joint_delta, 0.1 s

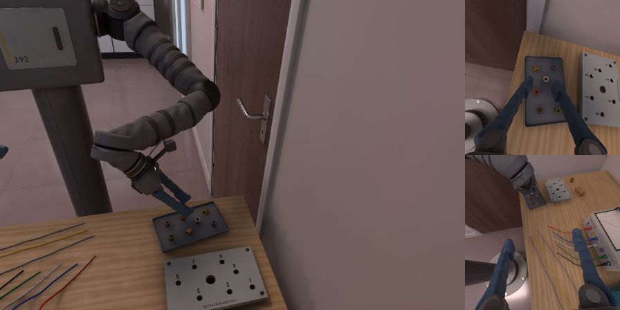R joints 49 50 -40 122 -117 82 -46, 491 -95 255, 23 70 -68, 97 -22 10, 124. L joints 56 35 -72 100 139 164 63, 536 303 69, 15 60 -78, 99 -12 10, 41. Camera 1109 176 668, -74 33 -59, 37 93 6

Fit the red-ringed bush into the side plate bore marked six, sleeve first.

R499500501500501499500500 L531480438471541498493500
